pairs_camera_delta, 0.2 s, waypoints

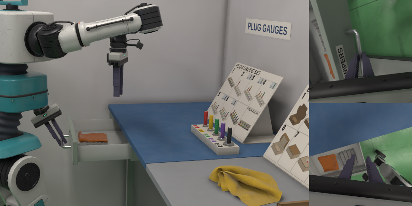R -148 -42 1729, -3 97 23, -17 22 -96, 36. L -417 175 1922, 43 84 32, -87 49 -12, 12. Base. Camera 1350, 3 -97 -23

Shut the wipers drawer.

R: position x=+0 y=+0 z=+0 rotation rx=+0.0 ry=+0.0 rz=-0.1 | L: position x=+21 y=-4 z=+5 rotation rx=+0.4 ry=+0.2 rz=+0.0 grip=-12 | base forward=+0 left=+0 turn_left=+0.0
